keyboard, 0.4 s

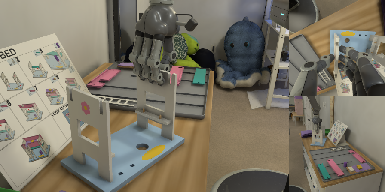R 31 232 706, -6 100 -5, -66 -8 -75, 10, tips 0 -19 176, 30 14 178, 0 14 178, -30 14 178. Base. Camera 429, 0 39 92, 100 -1 0

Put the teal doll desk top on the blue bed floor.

> z10 index 0 2 0 middle 0 2 0 ring 0 2 0
